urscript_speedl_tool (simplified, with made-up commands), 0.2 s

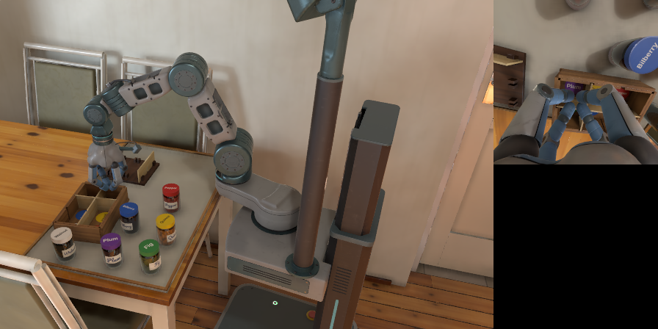R -399 850 1160, -1 100 0, -69 0 -73, 13, tips 0 -17 155, 14 0 154, 0 15 155, -15 0 155. Base. Camera 951, 2 55 84, 100 -4 0

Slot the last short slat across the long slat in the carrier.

speedl(in_tool([-0.045, -0.113, -0.017, -0.01, 0.01, -0.69]), a=5)
rq_move(218)
set_thumb([0.000, 0.000, 0.000])
set_index([0.000, 0.000, 0.000])
set_middle([0.000, 0.000, 0.000])
set_ring([0.000, 0.000, 0.000])
set_base([0.000, 0.000, 0.00])
